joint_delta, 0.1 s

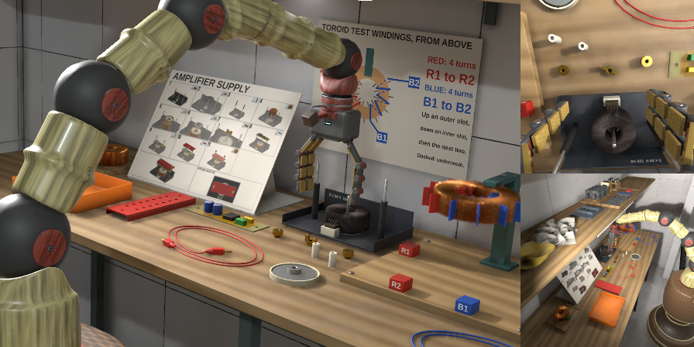R joints 3 31 17 60 0 72 -2, 746 -40 104, -1 0 -100, 3 100 0, 114. Torso joints 31. Base. Camera -682 -997 585, 76 60 -25, 63 -77 6

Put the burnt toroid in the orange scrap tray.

R493605446381502562506500 B500500500
